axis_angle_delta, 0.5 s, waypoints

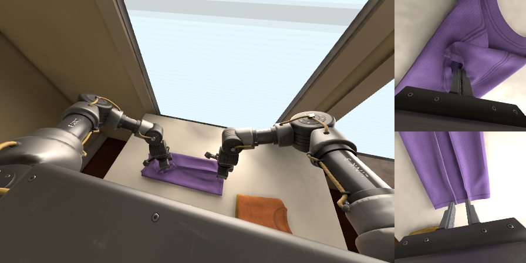R 378 -45 82, 0 0 -100, 100 1 0, 24. L 364 269 23, 0 0 -100, 85 52 0, 2. Base. Head 14 54. Camera 121 18 785, 56 14 -81, 25 -97 0

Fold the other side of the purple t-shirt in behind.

right position: 0.0 0.0 0.0
left position: -0.3 -0.2 0.7; rotation: 0.41 -0.84 0.35 0.1; gripper: 0.3
base: 0.0 0.0 0.0
